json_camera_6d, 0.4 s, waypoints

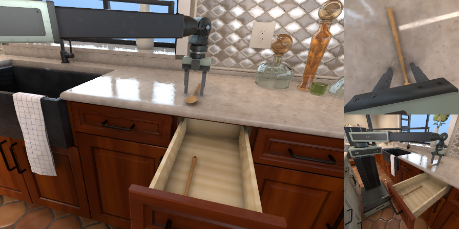R 94 -101 873, -5 91 42, 97 14 -19, 57. Camera 1201, 4 -91 -42
{"arm": {"position": [0.094, -0.101, 0.873], "rotation": [0.234, -0.401, 0.885, 0.971, 0.141, -0.193], "gripper": 0.057}}

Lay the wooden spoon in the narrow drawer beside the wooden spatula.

{"arm": {"position": [0.097, -0.102, 0.872], "rotation": [0.234, -0.401, 0.885, 0.971, 0.141, -0.193], "gripper": 0.030}}
